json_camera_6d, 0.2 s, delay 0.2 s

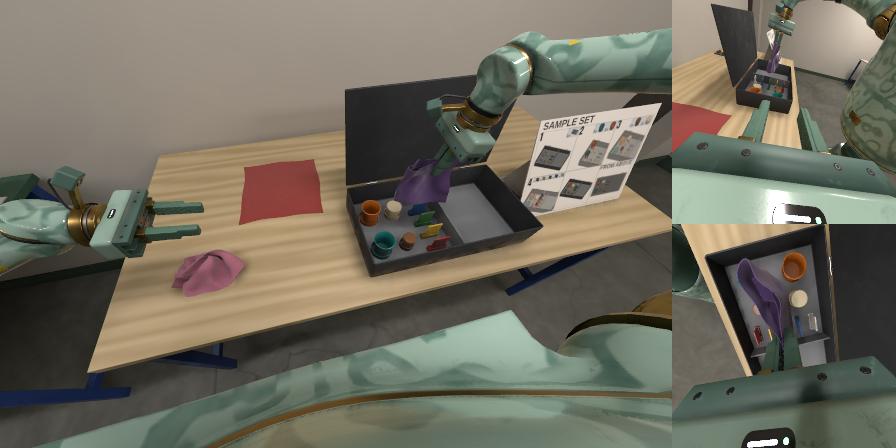R 231 -127 518, -18 51 84, -22 -85 48, 3. L -253 -10 398, 96 -8 27, 22 80 -56, 40. Base. Head -14 55. Camera 605, 0 -57 -82
{"right": {"position": [0.231, -0.127, 0.518], "rotation": [-0.958, 0.097, -0.269, -0.220, -0.852, 0.476], "gripper": 0.003}, "left": {"position": [-0.253, -0.010, 0.398], "rotation": [0.170, -0.596, -0.784, 0.218, 0.799, -0.560], "gripper": 0.040}, "base": [0.000, 0.000, 0.000], "head": [-0.242, 0.961]}

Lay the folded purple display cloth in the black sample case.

{"right": {"position": [0.308, -0.155, 0.543], "rotation": [-0.961, 0.109, -0.253, -0.216, -0.868, 0.448], "gripper": 0.000}, "left": {"position": [-0.253, -0.009, 0.398], "rotation": [0.170, -0.597, -0.784, 0.217, 0.799, -0.561], "gripper": 0.040}, "base": [0.000, 0.000, 0.000], "head": [-0.242, 0.961]}
